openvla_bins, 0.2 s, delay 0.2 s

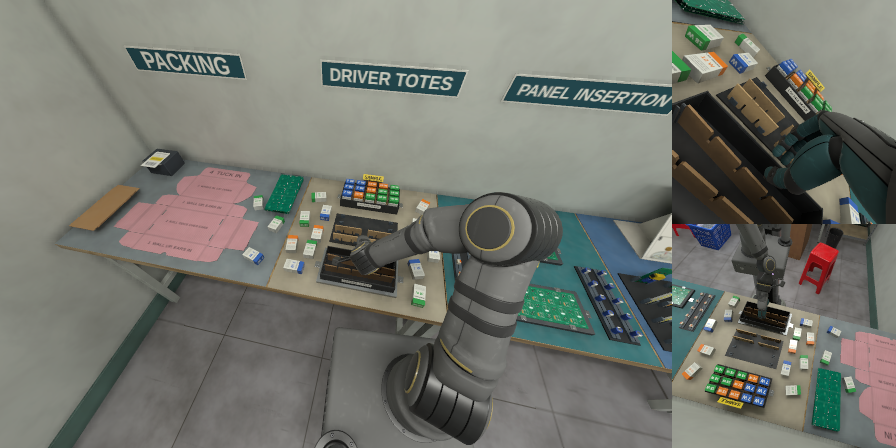R 82 100 780, 1 56 83, 18 -82 55, 14, tips 13 26 104, 18 53 105, 3 53 105. Base. Camera 753, 0 -62 -78

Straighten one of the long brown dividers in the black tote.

128 129 128 128 128 128 44 128 128 128 128 128 128 128 128 128 128 128 128
